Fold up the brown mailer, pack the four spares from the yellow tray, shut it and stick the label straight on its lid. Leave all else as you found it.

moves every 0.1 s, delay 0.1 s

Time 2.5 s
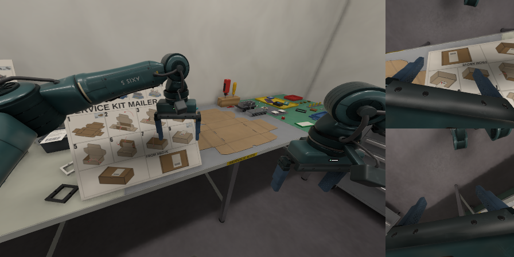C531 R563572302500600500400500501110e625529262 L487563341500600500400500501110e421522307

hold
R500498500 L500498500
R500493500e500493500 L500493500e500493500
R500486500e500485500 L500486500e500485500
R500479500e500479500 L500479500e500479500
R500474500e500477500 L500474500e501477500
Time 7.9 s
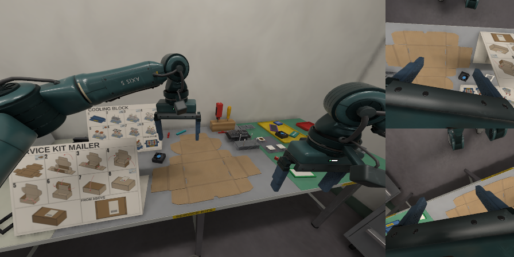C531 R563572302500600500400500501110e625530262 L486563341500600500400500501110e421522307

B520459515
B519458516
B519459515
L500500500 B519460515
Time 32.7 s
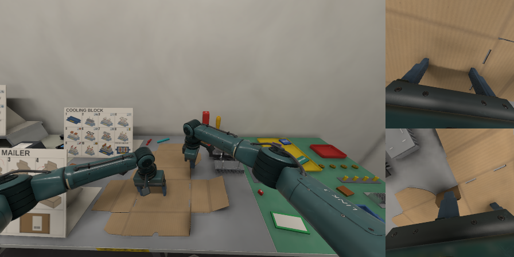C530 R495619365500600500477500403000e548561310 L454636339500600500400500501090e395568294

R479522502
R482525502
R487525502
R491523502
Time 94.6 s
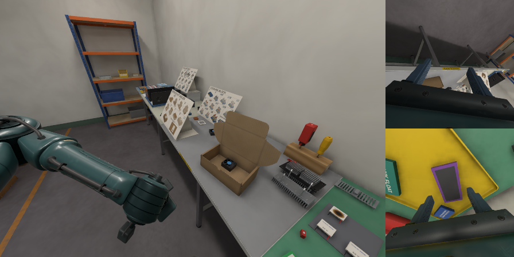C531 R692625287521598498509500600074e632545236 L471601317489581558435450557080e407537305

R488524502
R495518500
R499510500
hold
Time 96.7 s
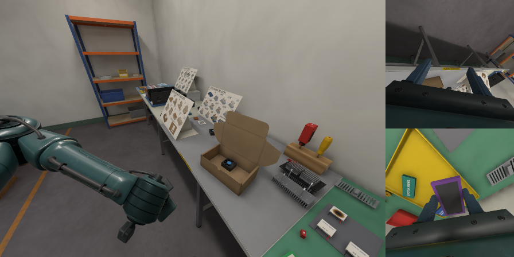C531 R670609294521598500500500600055e631536226 L471600317489581558435450557080e407537305

R446501518500492500500
R446501519500492501500
R447501518500493501500
R447501518500493501500
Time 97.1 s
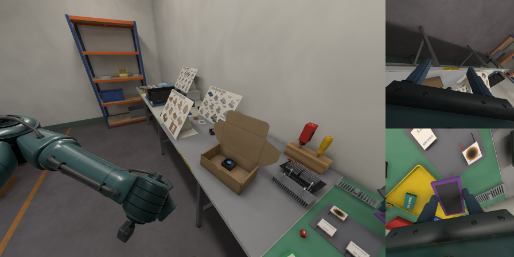C531 R648608301521598503489500599055e631537227 L471600317489581558435450557080e406537305

R447500518500492500500
R447500518500492500500
R448501517500492500500
R447501518500492501500
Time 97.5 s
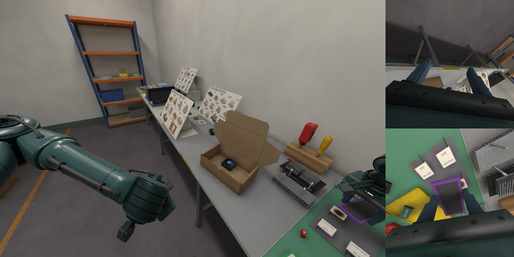C531 R626609308521598505478500598055e632542234 L471600317489581558435450557080e406537305

R446500518500492501500
R447500518500493500500
R447501518500493500500e491521539
R448501520500492500500
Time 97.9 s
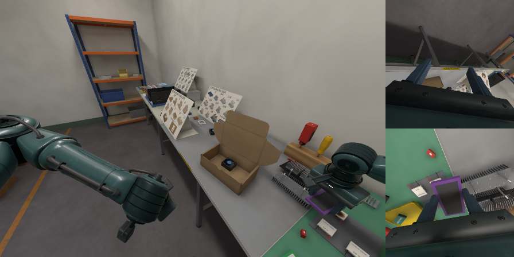C531 R601609317520598507466500594055e630553251 L471600317489581558435450557080e406537305

R449500522500492500500
R450500525500492501500
R453500529500492501500
R456500534500491500500
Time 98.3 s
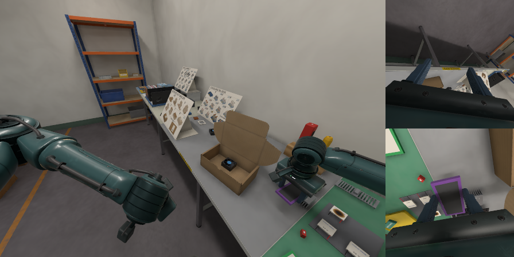C531 R580609326518598509456500590055e621561269 L471600317489581558435450557080e406537305

R459501538500490500500
R463501543501491500500
R466501545501491500500e465502538
R467501546501491500500e464499535
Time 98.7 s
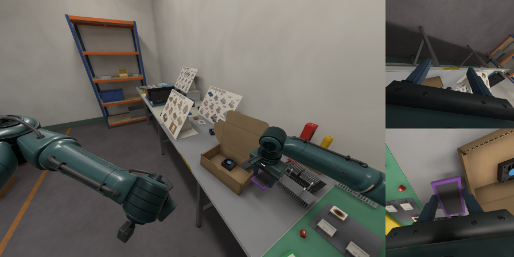C531 R566609340517598511446501584055e611565283 L471600317489581558435450557080e406537305

R470505544501491500500e464500530
R477521535501493500500e469506521
R486537523501495500500e479512510
R494548511
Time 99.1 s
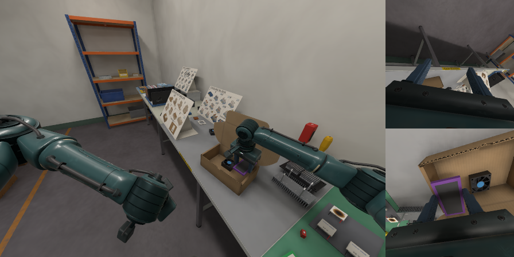C531 R553615358516598513436501577055e594567296 L471600317489581558435450557080e407537305

R499549503
R501539500
R501524499
R501511500
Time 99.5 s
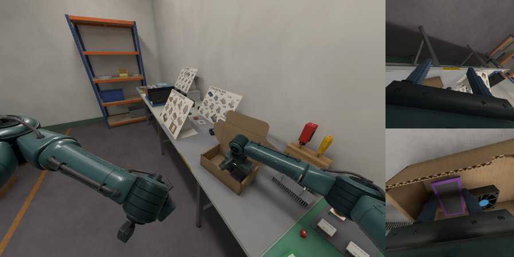C531 R551632360516598514435500576055e591574295 L471600317489581558435450557080e406537305

hold
R501502500
hold
R500500500
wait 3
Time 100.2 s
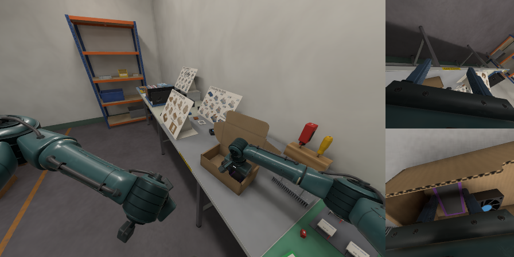C531 R551633360516598514435500576055e591574295 L471600317489581558435450557080e406537305

R501500500500500500511
hold
hold
R500500500
R500499500
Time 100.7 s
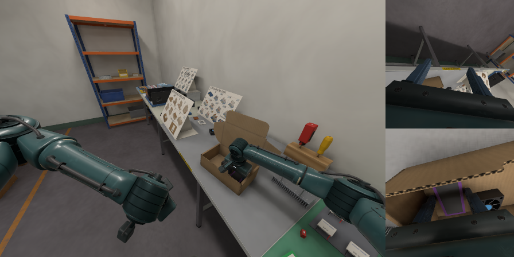C531 R552633360516598514435500576066e591574295 L471600317489581558435450557080e406537305

R500482500
R501460500
R503446497500501500500
R506447490499502500500
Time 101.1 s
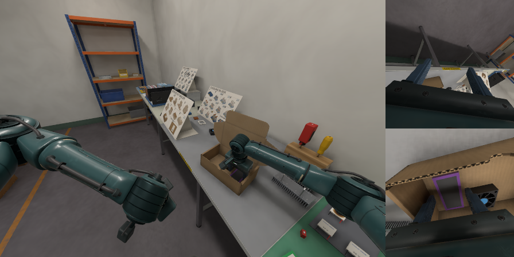C531 R552625360516598514435500576066e593571295 L471600317489581558435450557080e406537305

R515461476499506500500e523485490
R524481461500511500500e532493479
R530494452500514500500e538497469
R531499449499515500500e537499465
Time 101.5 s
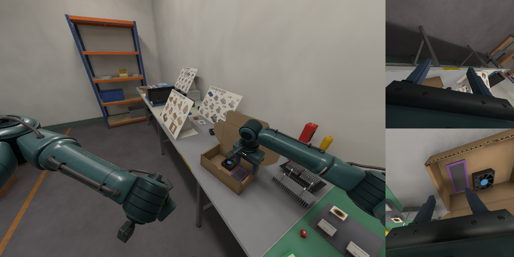C531 R559609348517598513443499582066e606565288 L471600317489581558435450557080e406537305

R533500450499515500500
R535502451499514500492
R539501454499514500500
R541501457499513500500
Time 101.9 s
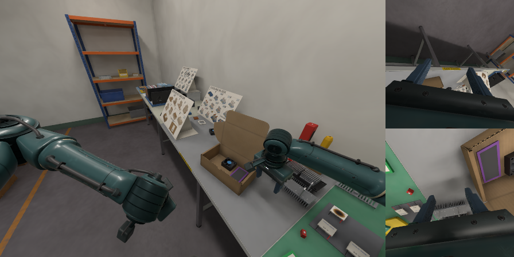C531 R571608331519598509459499591064e617564276 L471600317489581558435450557080e406537305

R544501460499513500500
R546500462499512500500
R548500464499512500500
R549500466500512500500
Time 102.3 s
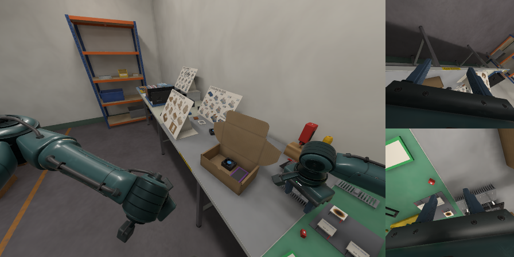C531 R589609314520598505476500597058e628556255 L471600317489581558435450557080e406537305

R548500468500511500500
R548500467499511500500
R548500467499512500500
R549499468500512500500
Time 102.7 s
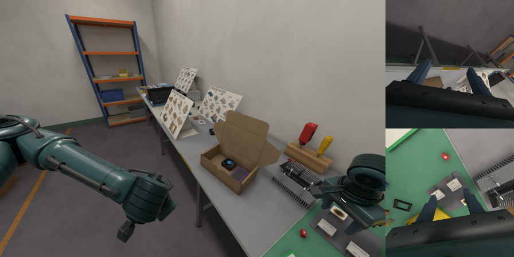C531 R609609300521598502492500600058e632541234 L471600317489581558435450557080e406537305

R549499467500512500500e492471462
R549499467500512500500
R548500467500512500500
R549500467500511499500
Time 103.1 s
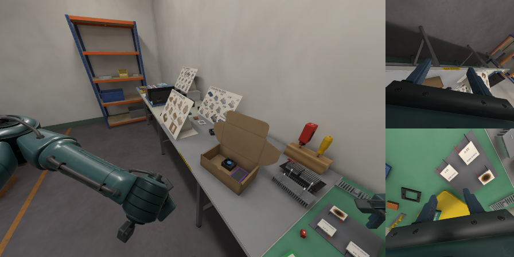C531 R632609285520598498512500599058e628527215 L471600317489581558435450557080e406537305

R549500467500511499500
R548500467499512500500
R549499467499512500500
R549500468500512500500e496499490
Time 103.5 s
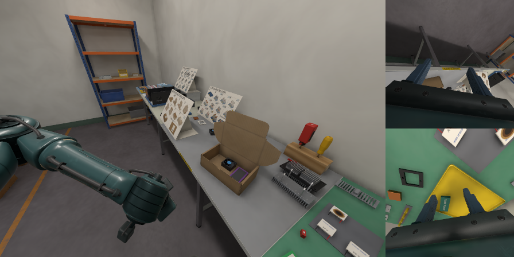C531 R649609273520598495526500597058e625522210 L471600317489581558435450557080e406537305

R547505469500512500500
R544512470500513499500
R535527476500515499500
R522540485500517499500
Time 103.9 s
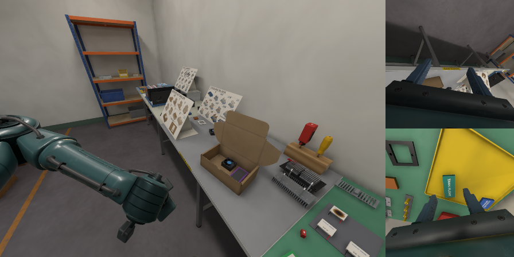C531 R671612258519598491545500589058e625524208 L471600317489581558435450557080e406537305

R510534492500512500500
R503516497500505500500
hold
hold
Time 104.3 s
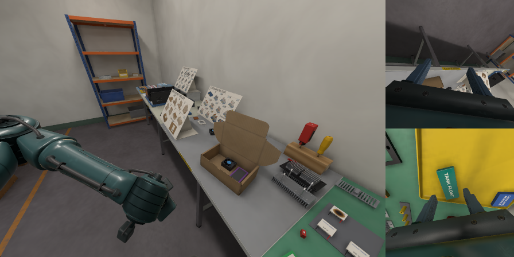C531 R675623255517598488558500582058e627527212 L471600317489581558435450557080e406537305

hold
hold
R500512501
R500524502
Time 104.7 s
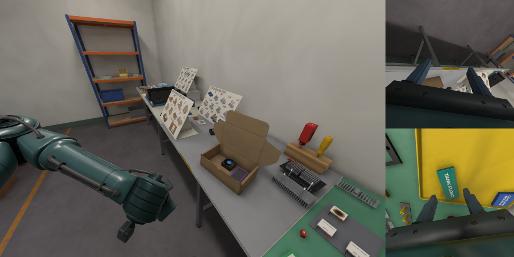C531 R675623256517598488557500582058e628528213 L471600317489581558435450557080e406537305

R500527501
R501520500
R500511499
hold
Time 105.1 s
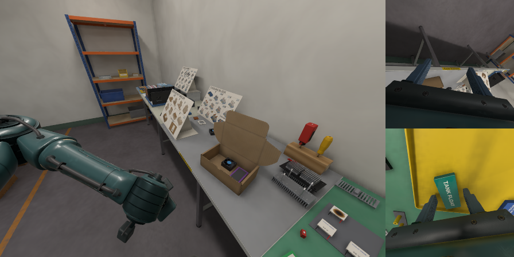C531 R675632256517598488557500582058e629531217 L471600317489581558435450557080e406537305

hold
R500499500500500500475
hold
hold
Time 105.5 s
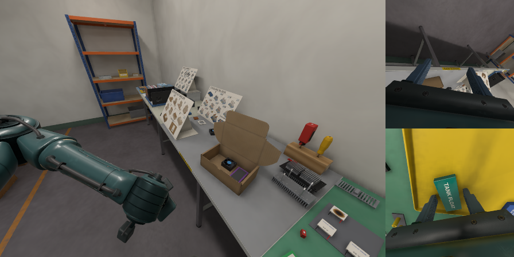C531 R675633256517598488557500582049e629531217 L471600317489581558435450557080e406537305

hold
hold
hold
R500496500
R500477501
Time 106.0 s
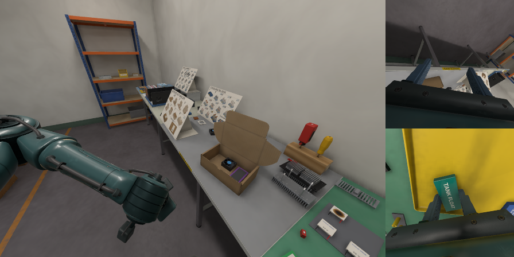C531 R675633256517598488557500582039e629531217 L471600317489581558435450557080e406537305

R499457501
R492448505500499500500
R484451511500497500500e490484481
R471466520499493500500e493490487
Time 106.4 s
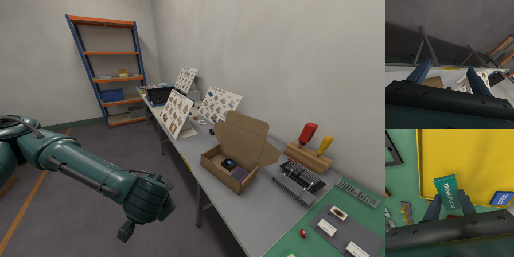C531 R674619257517598488557500582039e626525211 L471600317489581558435450557080e406537305

R461481526499488500500
R455493531500486500500
R454499532500486501500
R452501532500487501500
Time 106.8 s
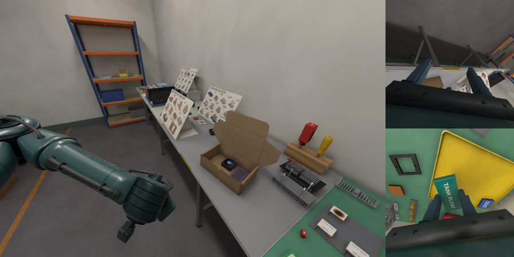C531 R657609268520598491542500591039e625523209 L471600317489581558435450557080e407537305

R452501532500487501500
R452501532500487500500
R453501532500487500500
R453501532500487500500
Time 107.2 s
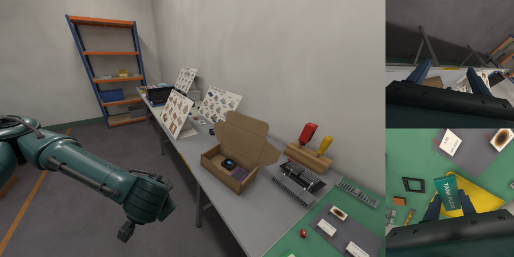C531 R640609280520598494527500596039e627525214 L471600317489581558435450557080e407537305

R453500532500487501500
R453500531500487501500
R453500531500487500500
R453501532500487500500
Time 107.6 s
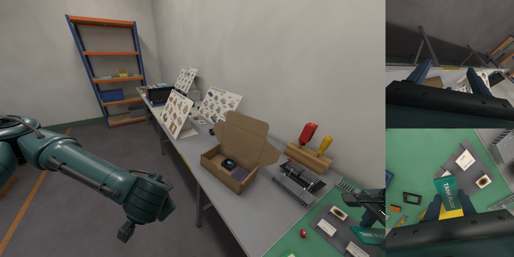C531 R620609293521598498508501600039e631534225 L471600317489581558435450557080e406537305

R453501533500487500500
R454500532500487501500
R453500531501487501500
R453501532501487500500e486529550
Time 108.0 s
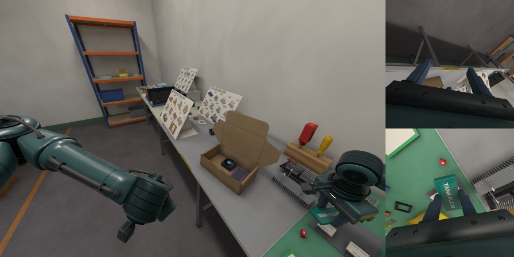C531 R601609306521598501489501599039e631549243 L471600317489581558435450557080e406537305

R454501534500487500500e481527552
R457500537500487500500
R459501540500486500500
R463500543501486500500
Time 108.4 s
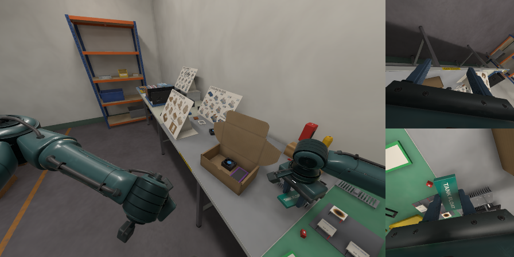C531 R582609320520598505471501596039e624561264 L471600317489581558435450557080e406537305

R466500545501487500500
R470500548501487500500
R473500551500486500500
R475501551500487500500e467497534
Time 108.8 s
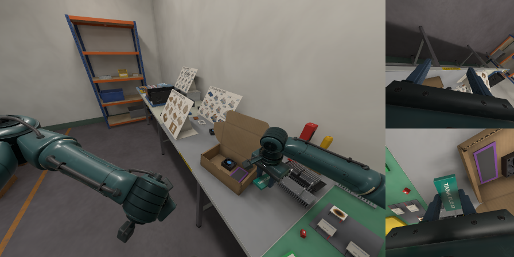C531 R566609342518598510451501587039e607567286 L471600317489581558435450557080e406537305

R477503550501487501500
R481516544501489501500
R486531533501492500500
R493544518501495500500
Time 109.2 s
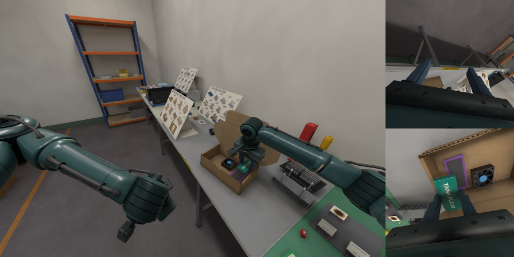C531 R557611359516598512438501578039e597566295 L471600317489581558435450557080e407537305

R498548507
R502539500
R501526499
R501512500
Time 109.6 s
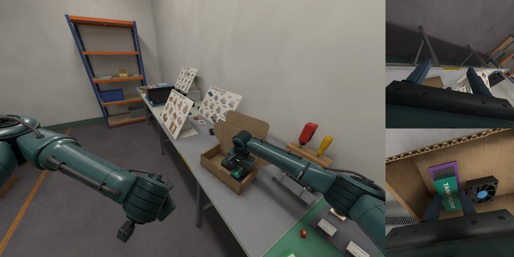C531 R555629364516598513434500576039e591573295 L471600317489581558435450557080e406537305

hold
hold
hold
R500500500
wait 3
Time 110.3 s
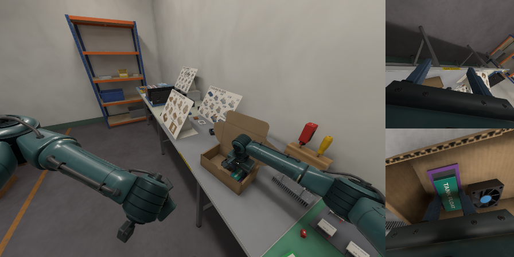C531 R555631364516598514435500576039e591574295 L471600317489581558435450557080e406537305

R500500500500500500511
hold
hold
hold
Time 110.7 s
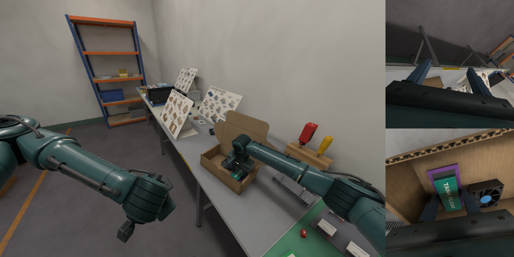C531 R555631364516598514435500576050e591574295 L471600317489581558435450557080e406537305

R500492500
R501471500
R503453497500501500500
R507448489
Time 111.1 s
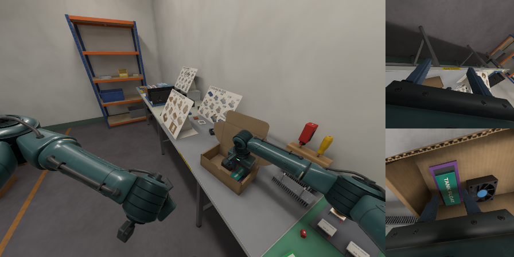C531 R556620363516598514435500576050e593570296 L471600317489581558435450557080e406537305

R512458478500502499500
R521476464500504498500e531492480
R527492454501506497500e537496471
R531500450501506497500e539497464
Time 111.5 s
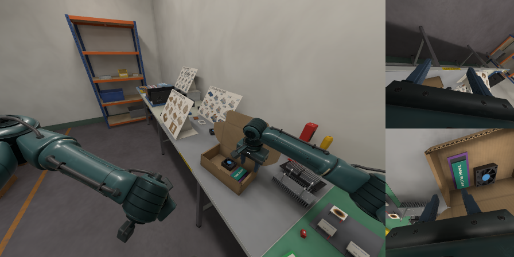C531 R563608350519597514439500579050e605566288 L471600317489581558435450557080e406537305

R533501451500506498500
R536500453500506498500
R541501456500506498520
R545501461500505498500
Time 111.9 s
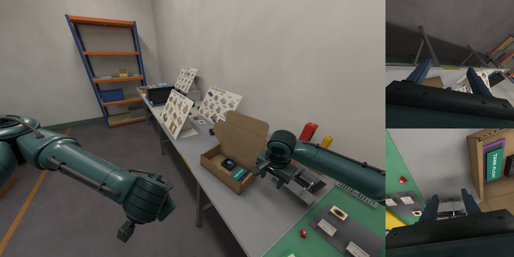C531 R576608333522596514444500583050e616565276 L471600317489581558435450557080e406537305

R549501466500505498500
R552500471500505498500
R553500475500505498500
R554499478500504498500
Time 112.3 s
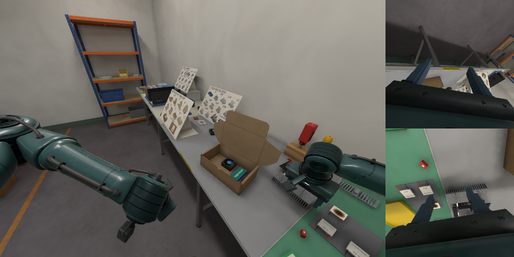C531 R596609320526596513451501587070e628557255 L471600317489581558435450557080e406537305

R555500479500504498500
R554500480500504498500
R554500480501504498500
R555499479501505498500
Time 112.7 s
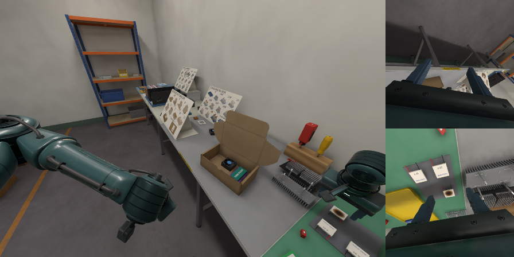C531 R619609311529595512456502590070e632545238 L471600317489581558435450557080e406537305

R556499479501505498500e498478469
R554500479501504498500
R555500479501504498500
R554500479500504498500
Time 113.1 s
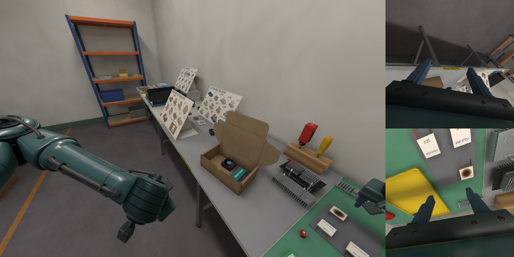C531 R642609302532594512461502592070e631535225 L471600317489581558435450557080e406537305

R555499479500505498500
R554499480501504498500
R554499479501504498500
R555499479501504498500
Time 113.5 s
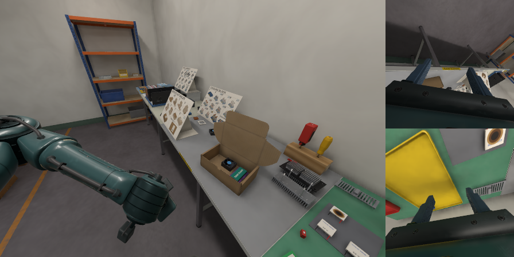C531 R665609294535593511467502594070e630531220 L471600317489581558435450557080e406537305

R555500479501505498500
R555499480501504498500
R554499480500504498500
R554499480500504497500
